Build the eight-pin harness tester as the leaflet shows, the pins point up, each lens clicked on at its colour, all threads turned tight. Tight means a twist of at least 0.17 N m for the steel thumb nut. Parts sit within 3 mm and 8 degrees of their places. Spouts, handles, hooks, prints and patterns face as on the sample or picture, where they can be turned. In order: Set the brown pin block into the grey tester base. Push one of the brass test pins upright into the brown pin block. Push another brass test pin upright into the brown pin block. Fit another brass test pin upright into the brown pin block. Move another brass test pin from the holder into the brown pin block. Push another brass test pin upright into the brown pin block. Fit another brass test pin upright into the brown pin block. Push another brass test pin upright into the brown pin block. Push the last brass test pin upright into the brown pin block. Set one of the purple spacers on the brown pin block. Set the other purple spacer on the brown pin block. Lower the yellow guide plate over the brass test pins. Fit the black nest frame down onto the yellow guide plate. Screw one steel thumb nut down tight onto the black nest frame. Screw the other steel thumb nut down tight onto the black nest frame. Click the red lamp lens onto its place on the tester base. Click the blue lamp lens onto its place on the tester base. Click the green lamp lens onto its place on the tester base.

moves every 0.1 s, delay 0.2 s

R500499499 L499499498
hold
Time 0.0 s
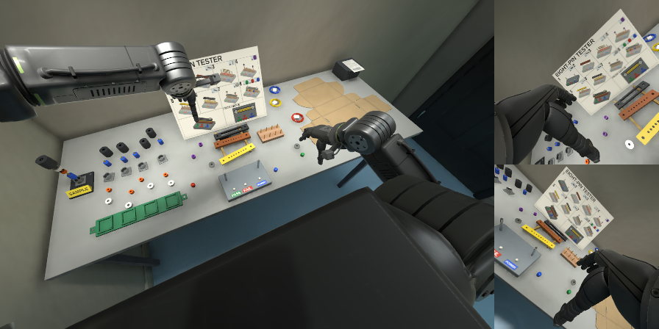C559 R555616335500600500459500591081t513490603i518589604m503590605r489590602l476588586e611597261 L463594357500600500541500409081t513510603i518411604m503410605r489410602l476412586e420530284

Ri501500500r500491501l500498501
R499499498m501500500r500464495l502480506
Ri502500500m502500500r502446473l505455497
Rr502455456l506448474
Rl504465460
hold
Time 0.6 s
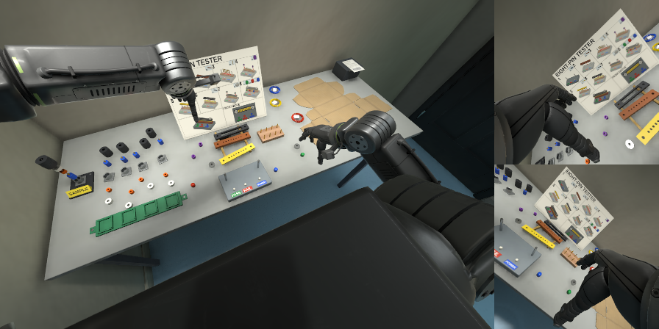C559 R555616335500600500459500591081t513490603i519589604m504590605r489556597l478568591e611597261 L463594357500600500541500409081t513510603i518411604m503410605r489410602l476412586e420530284

Rl500499486
Ri500499500r500500495l500501495
R494500503t500506501i500491501m500494500e503496510
R485501510t500511501i500486501m500488500e507489525
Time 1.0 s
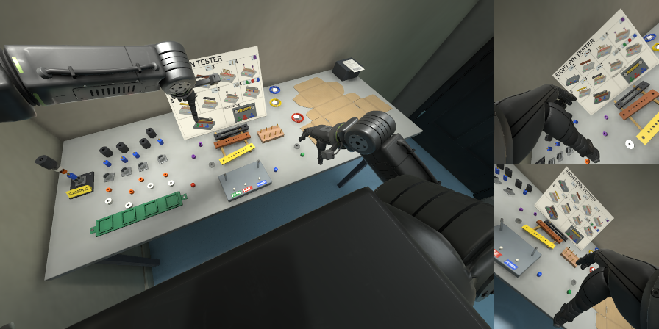C559 R555616335500600500459500591081t513489603i520589604m505590605r491533559l482532552e611597261 L463594357500600500541500409081t513510603i518411604m503410605r489410602l476412586e420530284

R472504519t500511501i500486501m500488500e512478547
R461507528t500513500i500488500m500488500e511467567
R453510534t500512500i500489500m500488500e503464579
R451512537t500513500i500496500m500488500e488476576
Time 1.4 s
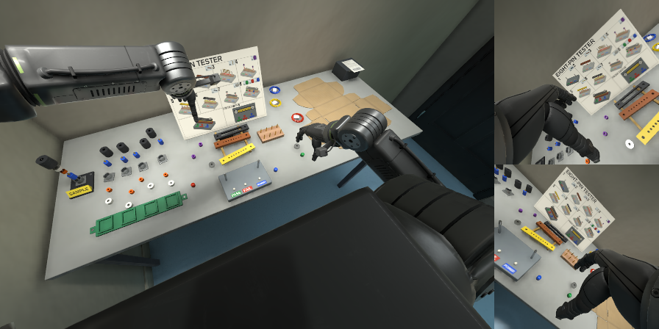C559 R551616339500600500459500591066t513499604i520576605m505580605r491533555l482533550e613595269 L463594357500600500541500409081t513510603i518411604m503410605r489410602l476412586e420530284

R450513538501501501500t500506500i500495500m500495500e472495565
R450513537501501501500t500504500m500496500e460510555 L500499498
R448514537501501501500t500505499i500496499m500497499e454514549
R447516537t501520496i499489498m500489497r500501498l501500498e449518542
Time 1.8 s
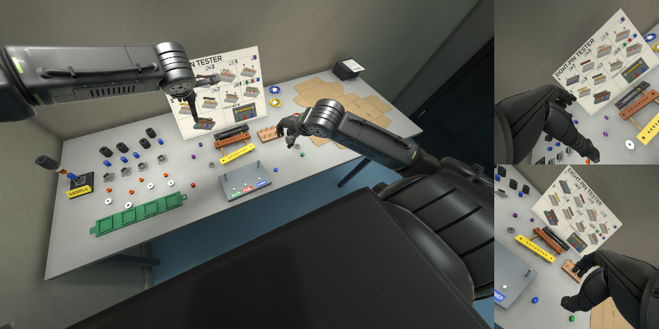C559 R534621350501600499459501591043t513512605i520567606m505567605r491533555l482533550e610586293 L463594357500600500541500409081t513510603i518411604m503410605r489410602l476412586e420530283

R447518537t500504500i500498500m500498500r500501500l501500500e444522534
R447520536501500500500t500496501i500502501m500502501e441524527
R448523535i501506501r500500501l500500501
R449526535
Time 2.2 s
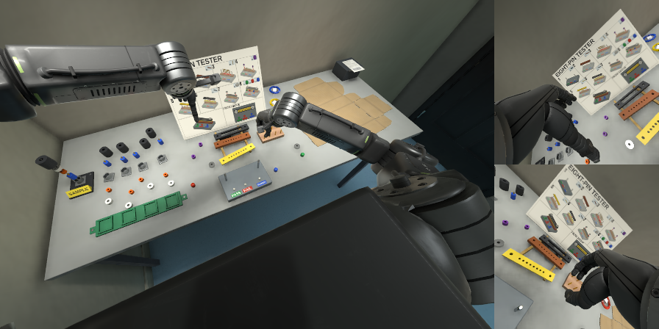C559 R517627364500600499460501592022t513524603i519559604m505560604r491534554l482533549e594592308 L463594357500600500541500409081t513510603i518411604m503410605r489410602l476412586e420530283

R451530533501501501500
R454535531
R459541527
R465546523
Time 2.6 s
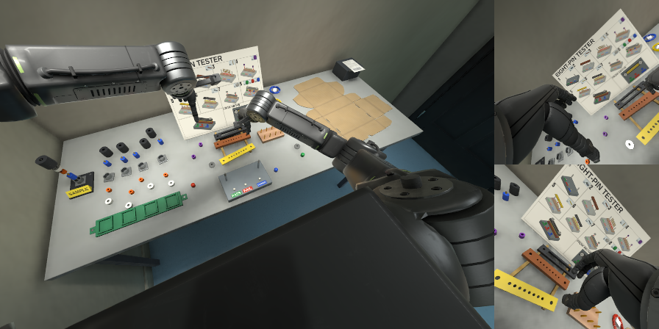C559 R501636376501600499461501592038t513514605i520565605m505565605r491534555l482533550e574599315 L463594357500600500541500409081t513510603i518411604m503410605r489410602l476412586e420530283

R475545516
R484539508
R492526503
R496514500
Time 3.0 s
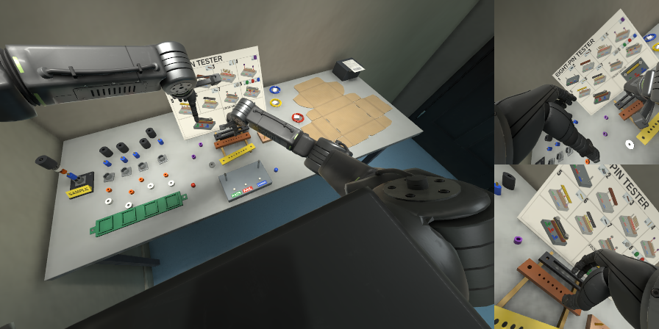C559 R489650385500600499461501592038t513514605i520565605m505565605r491534555l482533550e557601316 L463594357500600500541500409081t513510603i518411604m503410605r489410602l476412586e421530283

R499504499
hold
hold
hold
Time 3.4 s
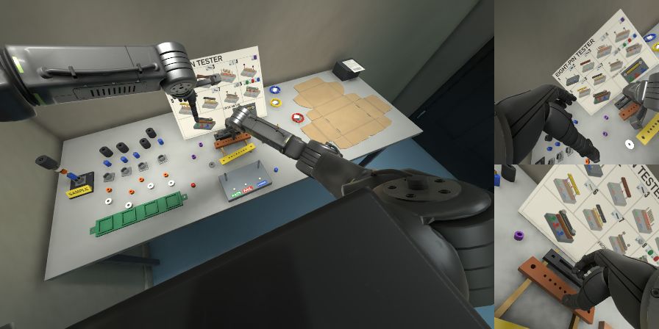C559 R487657386500600500461500592038t513514605i520565605m505565605r491534555l482533550e553602316 L463594357500600500541500409081t513510603i518411604m503410605r489410602l476412586e420530283

hold
R499499498
R499498497
hold
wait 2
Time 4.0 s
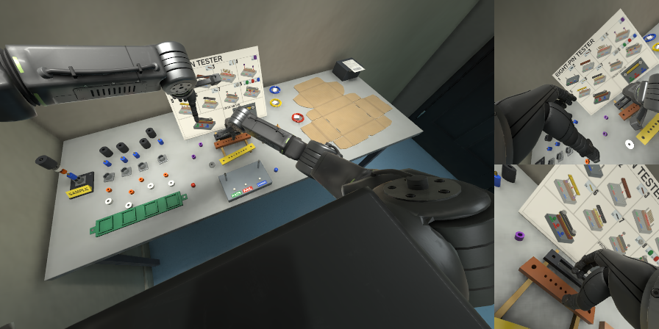C559 R486657386500600500461500592038t513514605i520565605m505565605r491534555l482533550e553603316 L463594357500600500541500409081t513510603i518411604m503410605r489410602l476412586e420530283

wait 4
R501505499
R502511499
R502518499
R502520498
R501519498
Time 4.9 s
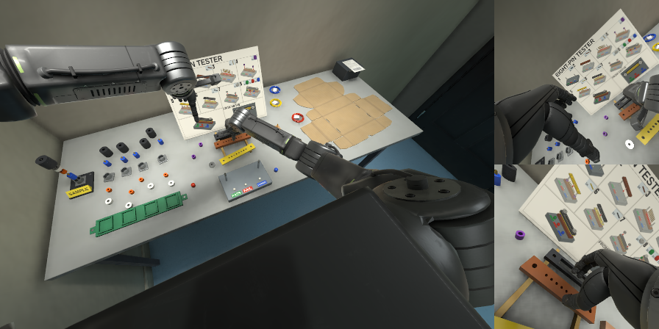C559 R487659386500600500461500592038t513514605i520565605m505565605r491534555l482533550e553603315 L463594357500600500541500409081t513510603i518411604m503410605r489410602l476412586e420530283

R501516498
R500510499
hold
hold
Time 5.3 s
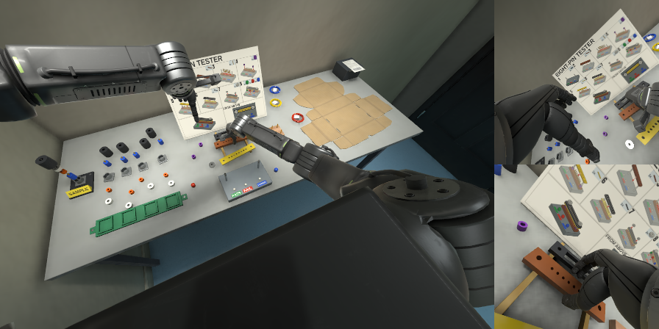C559 R487666386500600500461500592038t513514605i520565605m505565605r491534555l482533550e551604314 L463594357500600500541500409081t513510603i518411604m503410605r489410602l476412586e420530283

hold
Rm500499500
hold
R501500498
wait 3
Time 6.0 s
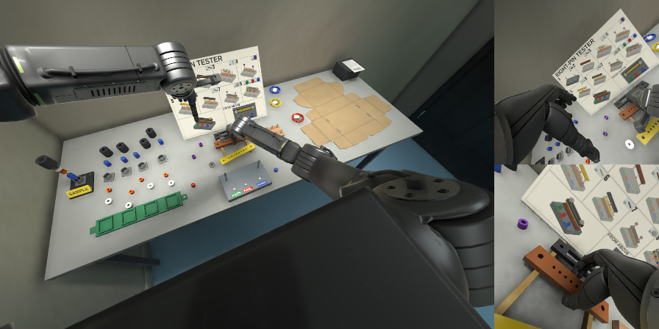C559 R487667386500600500461500592039t513514605i520565605m505565605r492534555l482533550e550604314 L463594357500600500541500409081t513510603i518411604m503410605r489410602l476412586e420530283

R500500499
hold
hold
hold
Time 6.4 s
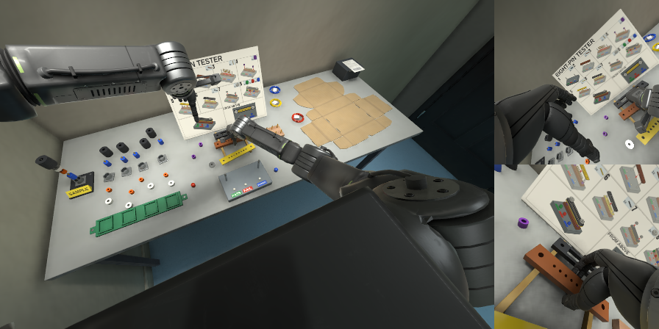C559 R487667386500600500461500592038t513514605i520565605m505564605r491534555l482533550e550604314 L463594357500600500541500409081t513510603i518411604m503410605r489410602l476412586e420530283

Rt500506500i500495500m500495500
hold
Ri500495500m500495500
R500499499t500505500i500495500
Rt500501500i500499500m500499500
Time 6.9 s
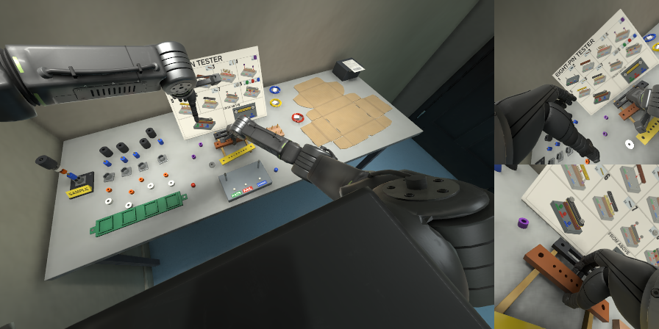C559 R487667386500600500461500592031t513517605i520561605m505561605r491534555l482533550e550604314 L463594357500600500541500409081t513510603i518411604m503410605r489410602l476412586e420530283

Rt500508498i499496499m500496498r500500499l500500499
Rt501515496i499493498m500493497r500500497l500500498
Rt502520494i499490498m500490497
R500493499l501500498
R500483499t502519494r500500498l501501498
R501470493i499490497r500500498
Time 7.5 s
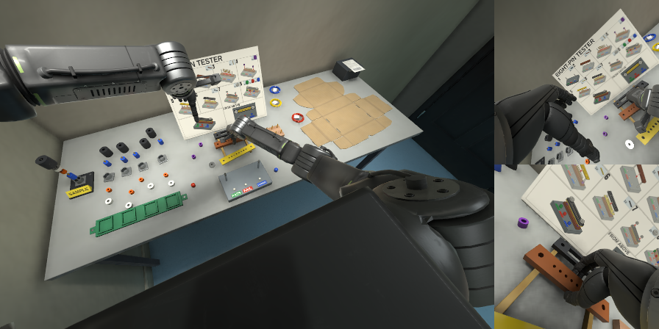C559 R487667386500600500461500592026t513520604i520559605m506559605r492534553l482533548e550604314 L463594357500600500541500409081t513510603i518411604m503410605r489410602l476412586e420530283

R504460483m499490496r500500498l500500498
R508456469
R511459457500499499500r500500498l500500498
R512466447500498499500
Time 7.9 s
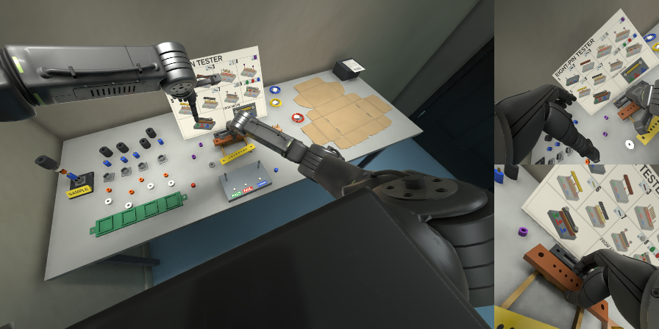C559 R488658383500600500461500592026t513520604i520559605m505559605r492534551l482534546e555604314 L463594357500600500541500409081t513510603i518411604m503410605r489410602l476412586e421530283

R513472442
R514477440500498500500m500491497r500501498l500501498
R515481439
R515486439
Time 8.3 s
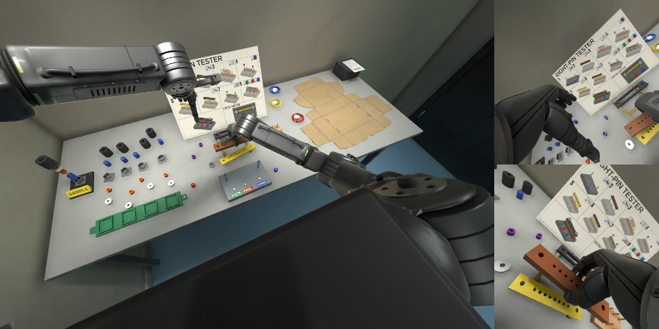C559 R492646366500600501460499592026t513520604i520559605m505559605r492534549l482534544e567606309 L463594357500600500541500409081t513510603i518411604m503410605r489410602l476412586e420530283

R514492440499499500500e527503481
R512499449
R509508462499499499500r500501499
R505511477
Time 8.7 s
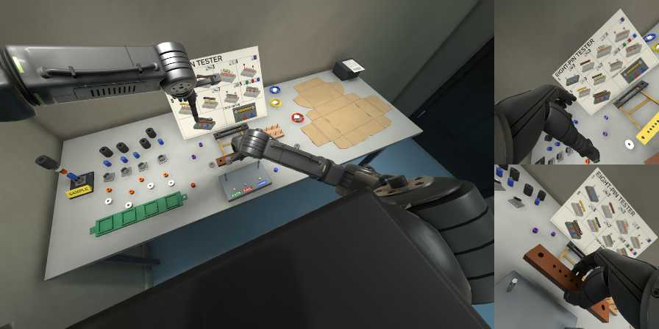C559 R497642346500600501459499591026t513520604i520559605m505559605r492535548l482535543e578608302 L463594357500600500541500409081t513510603i518411604m503410605r489410602l476412586e420530283

R502509488
hold
hold
hold
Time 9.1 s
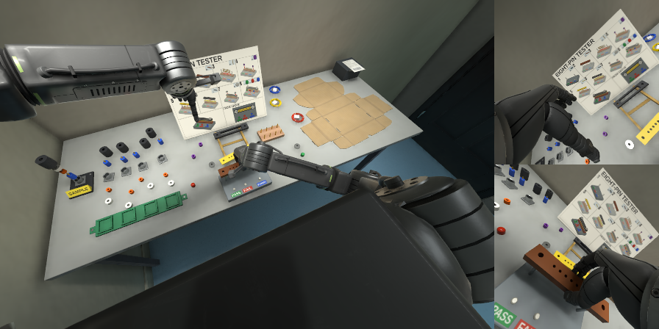C559 R499645338500600500458500591026t513520604i520559605m505559605r492535547l482535543e582609298 L463593357500600500541500409081t513510603i518411604m503410605r489410602l476412586e420530283

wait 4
R501501501
R502503502500499501500
R502504503
R502504503
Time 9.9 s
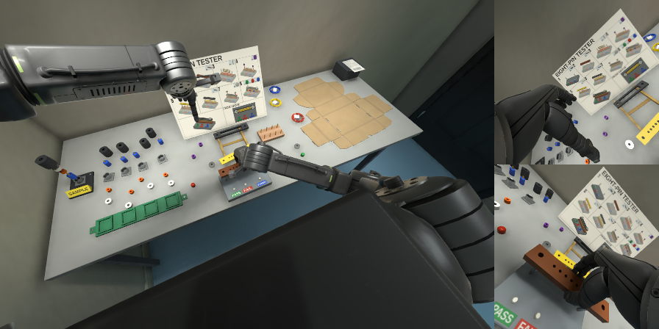C559 R500646339501600500458500591026t513520604i520559605m505559605r492535547l482535543e582609297 L463593357500600500541500409081t513510603i518411604m503410605r489410602l476412586e420530283

R501504503
R500503502
R500504500
R500504499
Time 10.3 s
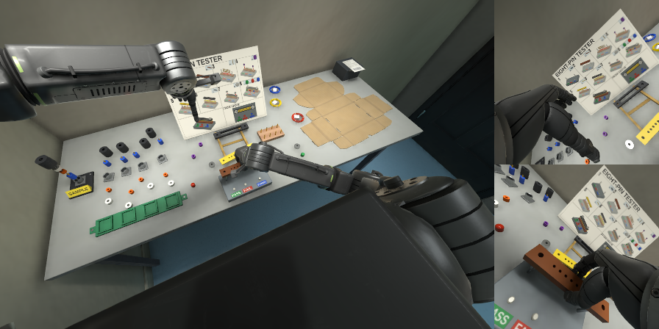C559 R500648340500600500457500590026t513520604i520559605m505559605r492535547l482535543e583609297 L463593357500600500541500409081t513510603i518411604m503410605r489410602l476412586e420530283

hold
R500501499
hold
hold
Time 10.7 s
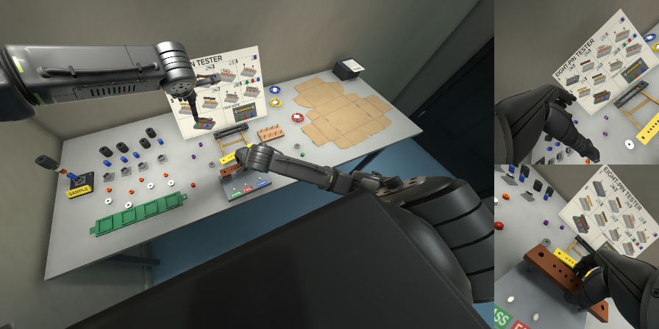C559 R500649340500600500457500590026t513520604i520559605m505559605r492535547l482535543e583609297 L463593357500600500541500409081t513510603i518411604m503410605r489410602l476412586e420530283

hold
R499499498t501522493i498489497m499489496r499501500
R499500498t502524492i498488497m499488496
R499503498t502525492
R500507499i499487497
R500510499
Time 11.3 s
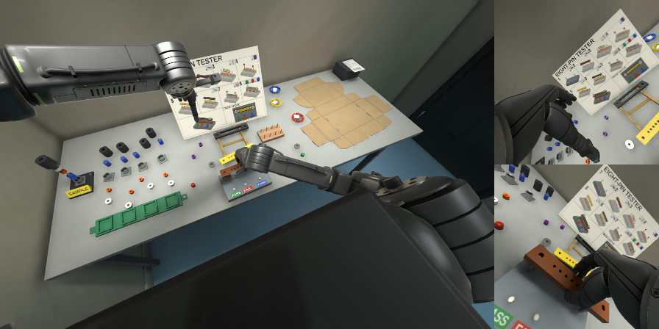C559 R500650340500600500457500590026t513520604i520559605m505559605r491536547l482535543e583609297 L463593357500600500541500409081t513510603i518411604m503410605r489410602l476412586e420530283

R500513498
R500514498
R500517498
R500522498
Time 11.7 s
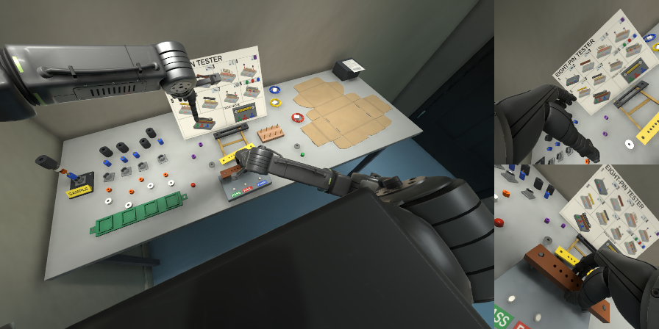C559 R500653341499600501457499590025t513520604i520558605m505558605r491536547l482535543e583610296 L463593357500600500541500409081t513510603i518411604m503410605r489410602l476412586e420530284

R500526498
R500525500
R500514499
R500510498
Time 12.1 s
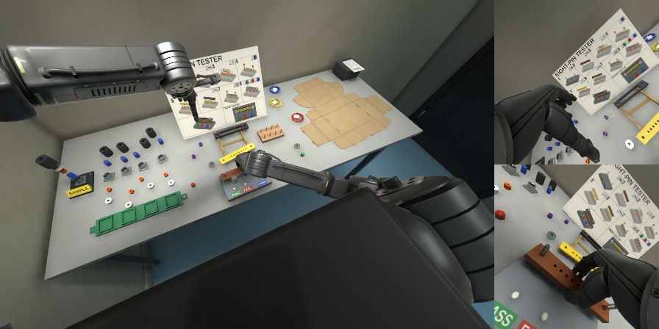C559 R500659340500600500457500590026t513520604i520558605m505558605r491536547l482535543e582611294 L463594358500600500541500409081t513510603i518411604m503410605r489410602l476412586e420530284

R500508498
hold
hold
hold
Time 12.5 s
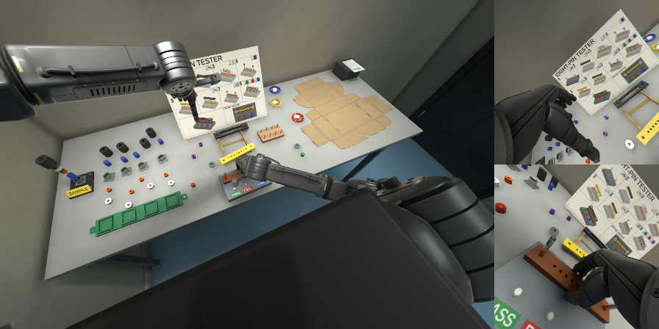C559 R500663340500600500457500590026t513520605i520558605m505558605r491536547l482535543e582612293 L463593357500600500541500409081t513510603i518411604m503410605r489410602l476412586e420530284

hold
R500501499t501513497i499494499m500494498
Rt500499500i500499500m500499500
Ri500501500m500501500
Rt500499500i500502500m500502500
Rt500498500i500503500m500502500
Rt500497500i500503500m500503500
Rt500491500i500509500m500509500r500498502l500500502
Rt500490500i500511500m500511500r501498503l500499503
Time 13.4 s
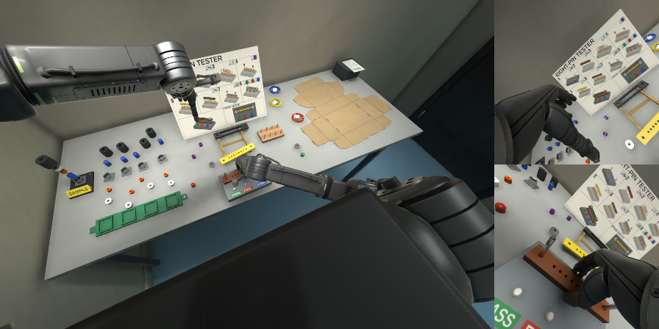C559 R500663340500600500457500590030t513518605i520560605m505560605r491536547l482535543e582612293 L463593357500600500541500409081t513510603i518411604m503410605r489410602l476412586e420530284

Rt500490500i499510500m500511500r500498506l501498505
Ri499507499r500499505
R500495499m501505500l500500503
R500485499t500501500i500500499m501501500r500500503l500500503
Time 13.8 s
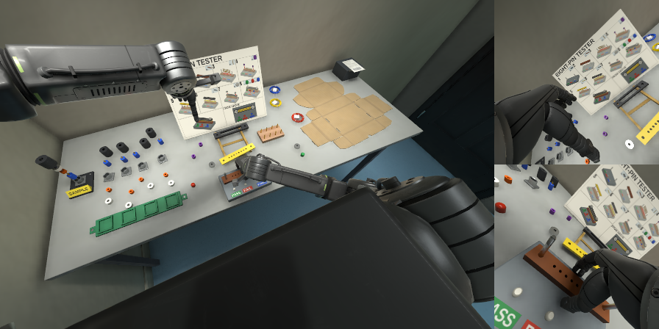C559 R500663340500600500457500590049t513508605i520570605m505570605r492534551l482533547e582612293 L463593357500600500541500409081t513510603i518411604m503410605r489410602l476412586e420530284

R502472494t500509500i500496501m500497500l500500502
R506463483t501520498i500491500m500490499r500501499l501500499e512491504
R512461470t500501500i500497501m500498500r500500501l501500500e519489499
R517466458t500501500i500498500m500498500
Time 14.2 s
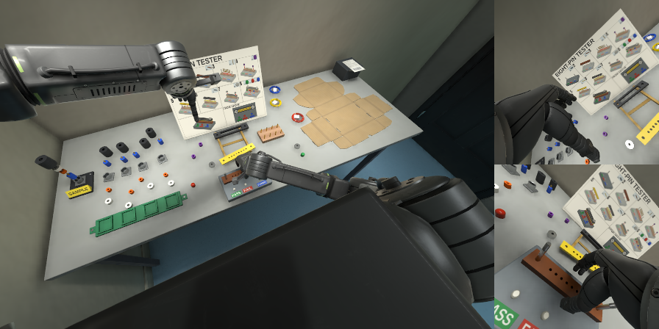C559 R500658339499600500457500590047t513511605i520570605m505571605r491534555l482533550e582611293 L463593357500600500541500409081t513510603i518411604m503410605r489410602l476412586e420530283

R521474450t499491501i500502501l500500501
R522481447i500501500
R521487452
R516491460e516499473
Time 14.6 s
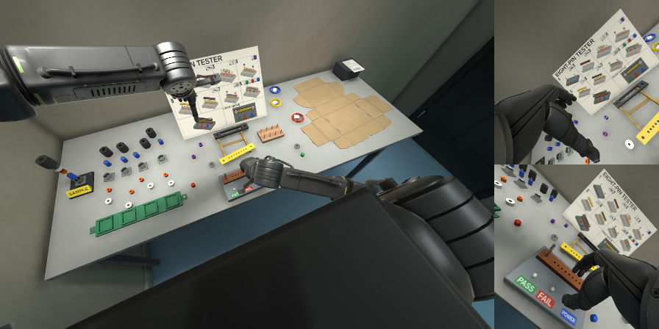C559 R506647326499600500457499590041t513513605i520567606m505568605r491534556l482533550e590608291 L463594357500600500541500409081t513510603i518411604m503410605r489410602l476412586e420530284

R511495472e508506469
Re502508476
hold
R500500498
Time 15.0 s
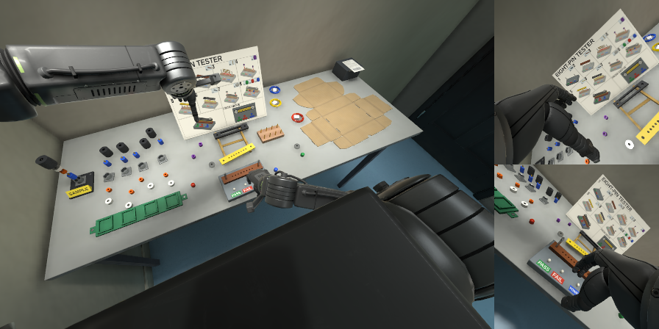C559 R512644314499600500457500590044t512511605i520568605m505567605r491534556l482533550e597607282 L463594357500600500541500409081t513510603i518411604m503410605r489410602l476412586e420530284

R500500499
hold
B503498495
B512492481
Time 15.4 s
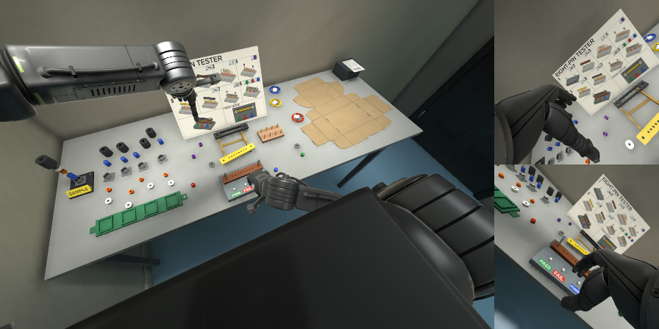C559 R512644313500600500457500590044t512511605i520568605m505567605r491534556l482533550e597608279 L463594357500600500541500409081t513510603i518411604m503410605r489410602l476412586e420530284

B523484462
B531479450
B532478448
B527482458
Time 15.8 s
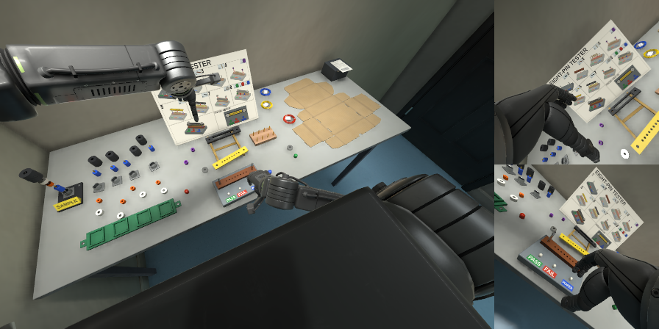C558 R512643314500600501457499590044t512511605i520568605m505567605r491534556l482533550e597608282 L463593358500600500541500409081t513510603i518411604m503410605r489410602l476412586e420530283

L500498496 B515490476
hold
hold
hold
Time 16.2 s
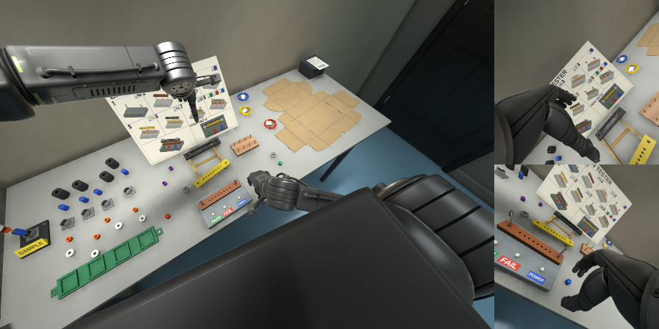C559 R512644311499600499457500590044t512511605i520568605m505567605r491534556l482533550e596607275 L463594356500600499541499409081t513510603i518411604m503410605r489410602l476412586e419529279

hold
hold
hold
hold
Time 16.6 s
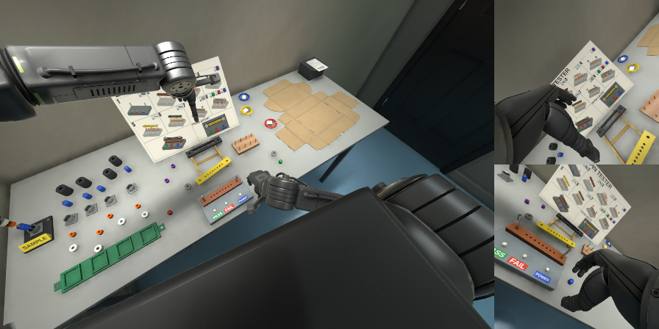C559 R512644314500600500457500590044t512511605i520568605m505567605r491534556l482533550e598608280 L463593358500600500541500409081t513510603i518411604m503410605r489410602l476412586e421530285

hold
hold
hold
hold
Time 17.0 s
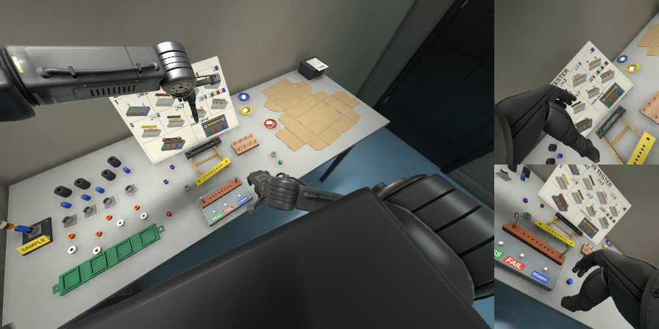C559 R512644313500600500457500590044t512511605i520568605m505567605r491534556l482533550e597608279 L463593357500600500541500409081t513510603i518411604m503410605r489410602l476412586e420530284

hold
hold
R498499499501498500500
R494499502502494501500e502493515
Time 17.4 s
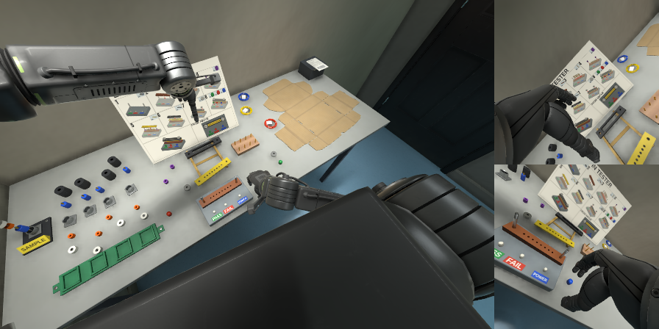C559 R512644313500600500457500590044t512511605i520568605m505567605r491534556l482533550e597608279 L463594357500600500541500409081t513510603i518411604m503410605r489410602l476412586e420530283

R491499507503490501500e504485530
R491499512503486501500e507475543
R495500518503483501500e510464550
R504501523502483499500e514453551
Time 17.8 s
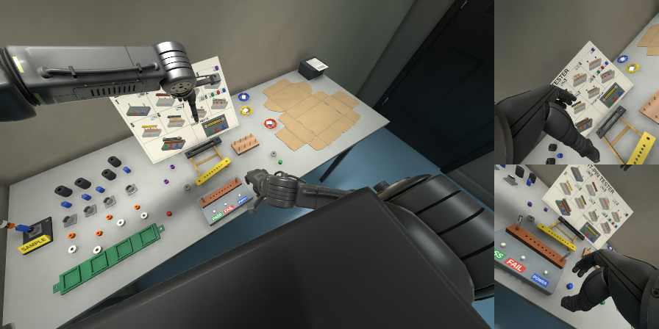C559 R510644315499600502451497587044t512511605i520568605m505567605r491534556l482533550e598606284 L463593358500600500541500409081t513510603i518411604m503410605r489410602l476412586e420530284

R516501529501486498500e518442548
R530499534499491497500e520435539
R541496539498496497500e523433527
R548493540497502498500e523436514
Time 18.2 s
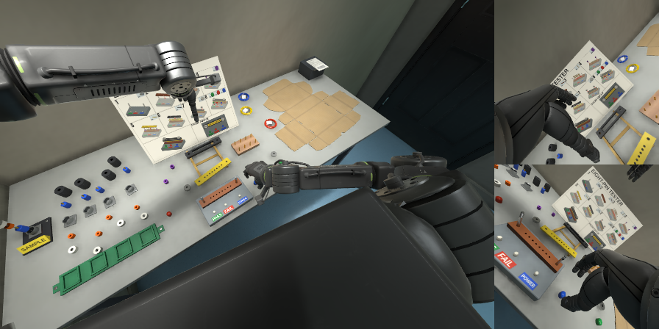C559 R512644323500600505435496576044t512511605i520568605m505567605r491534556l482533550e602592300 L463594357500600500541500409081t513510603i518411604m503410605r489410602l476412586e420530283

R549489537497506499500e522444503
R545488531498508501500e519453496
R536488523498508502500
R524491515499506502500
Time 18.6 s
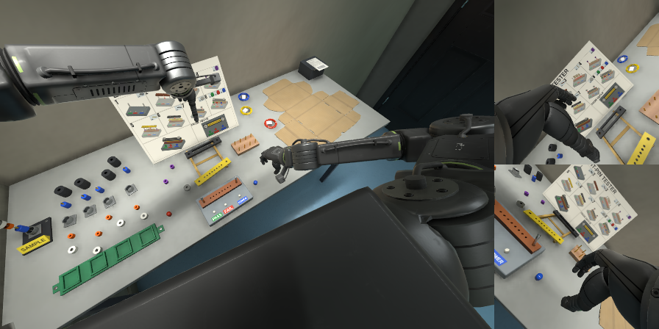C559 R528642336502600501436500577044t512511605i520568605m505567605r491534556l482533550e609570306 L463593357500600500541500409081t513510603i518411604m503410605r489410602l476412586e420530283

R513495507
hold
hold
hold
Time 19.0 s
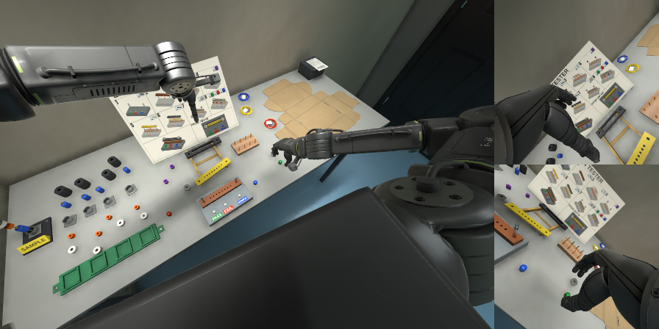C559 R536640342500600500442500581044t512511605i520568605m505567605r491534556l482533550e614561304 L463593357500600500541500409081t513510603i518411604m503410605r489410602l476412586e420530283

hold
hold
R499499498
R498499498
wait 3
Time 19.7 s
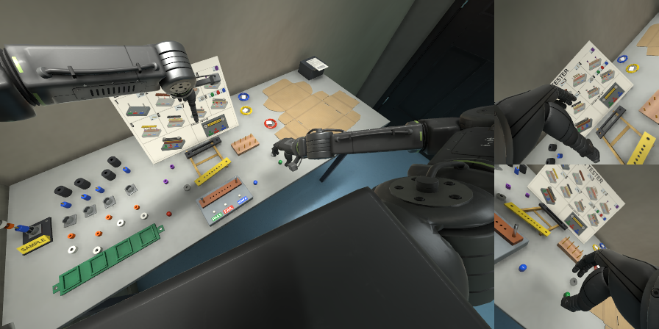C559 R536640342500600500442500581044t512511605i520568605m505567605r491534556l482533550e614561304 L463593357500600500541500409081t513510603i518411604m503410605r489410602l476412586e420530283

hold
R500498499
Re501502500 L499498498e501503500
Re502505499 Le500506499
Re503510498 Le500509498
Re504512496 Le501511497
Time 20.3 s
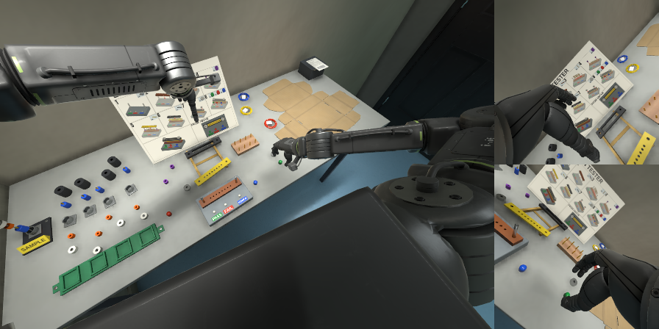C559 R536639342500600500442500581044t512511605i520568605m505567605r491534556l482533550e614560304 L463593357500600500541500409081t513510603i518411604m503410605r489410602l476412586e420530283

Re504514496 Le501512497
Re504514495 Le501513497
R499499498e503514496 L500499499e501513498
Re503513497 Le501512498
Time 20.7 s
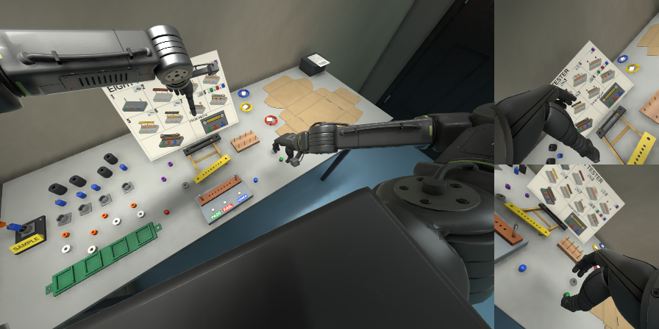C559 R536632342500600500442500581044t512511605i520568605m505567605r491534556l482533550e615557302 L463586357500600500541500409081t513510603i518411604m503410605r489410602l476412586e420526282

R499500498e502511498 Le501510498
Re501508499 L499500498
hold
hold
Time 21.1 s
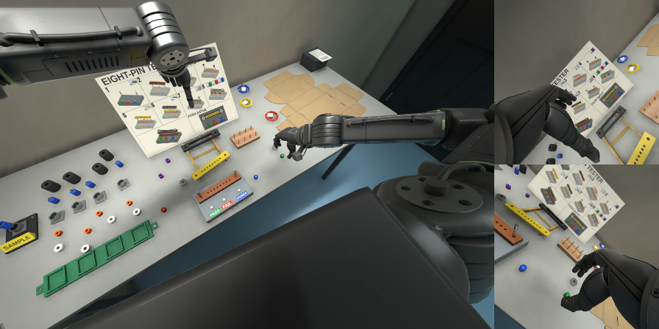C559 R536626342500600500442500581044t512511605i520568605m505567605r491534556l482533550e617555301 L463580357500600500541500409081t513510603i518411604m503410605r489410602l476412586e420523281

hold
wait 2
Rt500497500i499504501m499494498
Rt500490501i497512501m499479487
Rt500483499i495518499m499471471
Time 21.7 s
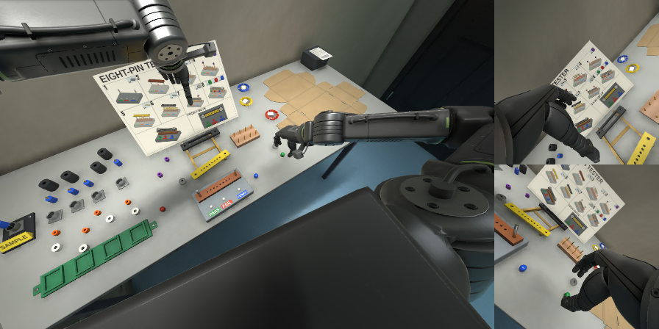C559 R536624342500600500442500581044t512511605i520568605m505567605r491534556l482533550e617554301 L463578357500600500541500409081t513510603i518411604m503410605r489410602l476412586e420523281

Rt500482498i495516497m500477464
Ri496510498m501489471
Rm501497485
Rm501499494
